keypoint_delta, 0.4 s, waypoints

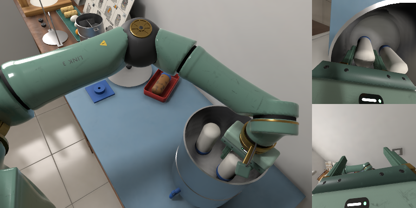R 206 62 -2, 47 7 88, 86 19 -48, 110. L 239 522 218, 0 100 0, -68 0 73, 48. Base. Camera 737, 5 79 61, 100 -6 0

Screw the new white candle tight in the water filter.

R501500499 L501499499485500512509502486 B500500500
